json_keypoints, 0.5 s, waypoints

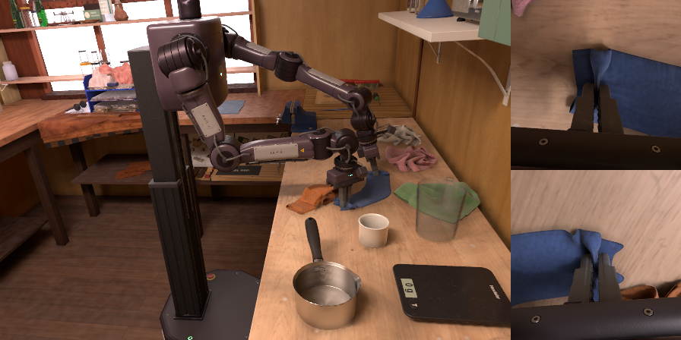R 529 -178 894, 1 0 -100, -85 -53 -1, 5. L 659 41 896, 26 0 -97, 0 -100 0, 4. Base. Camera 414 -1257 1514, -14 90 -42, 99 12 -7
{"right": {"points": [527.9, -178.4, 1014.2, 539.6, -171.7, 894.3, 518.4, -184.9, 894.1]}, "left": {"points": [627.9, 40.2, 1012.1, 658.9, 28.5, 896.1, 658.8, 52.6, 896.2]}, "base": [0.0, 0.0, 0.000]}

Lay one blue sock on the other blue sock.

{"right": {"points": [530.5, -181.8, 1017.0, 542.7, -174.5, 897.1, 519.8, -188.8, 897.0]}, "left": {"points": [628.0, 35.8, 1014.3, 658.6, 26.1, 898.2, 658.6, 46.1, 898.3]}, "base": [0.0, 0.2, 0.000]}
